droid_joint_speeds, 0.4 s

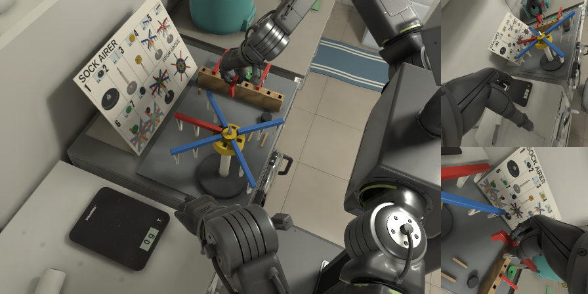R joints 120 36 -116 121 76 -79 77, 467 -132 247, -14 -27 -95, 99 4 -15, 7, tips 12 30 104, 20 50 105, 6 50 105, -8 35 47, -18 35 43. L joints 100 97 -68 134 108 -81 7, 337 305 343, -7 5 -100, -82 57 9, 81, tips 13 10 103, 18 -89 104, 3 -90 105, -11 -90 102, -24 -88 86. Torso joints 786. Base. Camera 264 512 939, 18 -52 -83, -91 -42 7

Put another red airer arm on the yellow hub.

[0.53, -0.79, -0.25, -0.17, 0.71, 0.35, 0.24, 1.00, 0.000, 0.000, 0.000, 0.000, 0.000, 0.000, 0.000, 0.000, 0.000, 0.000, 0.000, 0.000, 0.000, 0.000, 0.000, 0.00, -0.01, 0.00, 0.00, -0.01, 0.00, 0.01, 0.00, 0.000, 0.000, 0.000, 0.000, 0.000, 0.000, 0.000, 0.000, 0.000, 0.000, 0.000, 0.000, 0.000, 0.000, 0.000, 0.000, 0.000, 0.000, 0.000]
